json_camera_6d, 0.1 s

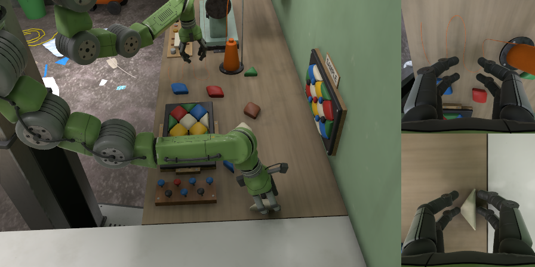R 203 196 1093, 43 66 61, 0 68 -74, 34, tips 18 -24 147, 18 25 147, -18 25 147, -18 -25 147. L -27 -328 1591, 13 68 72, 98 -21 2, 34, tips 18 25 146, 18 -25 147, -18 -25 147, -18 25 146. Base. Camera 1704, -6 -73 -68
{"right": {"position": [0.203, 0.196, 1.093], "rotation": [0.902, -0.319, -0.292, 0.001, 0.677, -0.736], "gripper": 0.034, "thumb": [0.018, -0.024, 0.147], "index": [0.018, 0.025, 0.147], "middle": [-0.018, 0.025, 0.147], "ring": [-0.018, -0.025, 0.147]}, "left": {"position": [-0.027, -0.328, 1.591], "rotation": [-0.162, -0.704, 0.692, 0.978, -0.208, 0.017], "gripper": 0.034, "thumb": [0.018, 0.025, 0.146], "index": [0.018, -0.025, 0.147], "middle": [-0.018, -0.025, 0.147], "ring": [-0.018, 0.025, 0.146]}, "base": [0.000, 0.000, 0.000]}

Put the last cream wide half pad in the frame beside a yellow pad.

{"right": {"position": [0.203, 0.198, 1.094], "rotation": [0.901, -0.321, -0.293, 0.002, 0.677, -0.736], "gripper": 0.029, "thumb": [0.018, -0.022, 0.147], "index": [0.018, 0.023, 0.147], "middle": [-0.018, 0.023, 0.147], "ring": [-0.018, -0.023, 0.147]}, "left": {"position": [-0.027, -0.328, 1.591], "rotation": [-0.162, -0.704, 0.692, 0.978, -0.208, 0.017], "gripper": 0.034, "thumb": [0.018, 0.025, 0.146], "index": [0.018, -0.025, 0.147], "middle": [-0.018, -0.025, 0.147], "ring": [-0.018, 0.025, 0.147]}, "base": [0.000, 0.000, 0.000]}
